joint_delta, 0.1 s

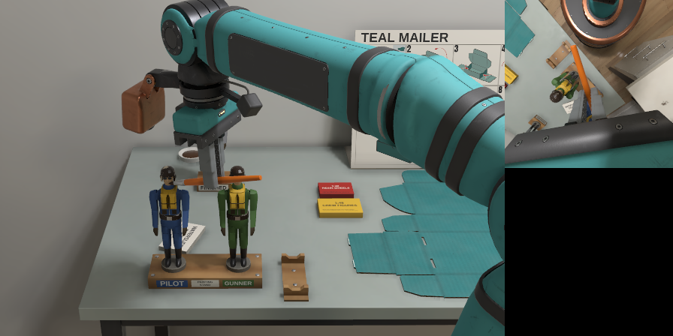R joints 2 -19 110 -2 92 -23, 448 -18 224, -6 -3 -100, -37 93 -1, 10. Base. Camera -282 534 718, 67 -58 -46, -65 -76 0

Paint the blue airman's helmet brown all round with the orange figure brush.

R456490511521471761490 B500500500
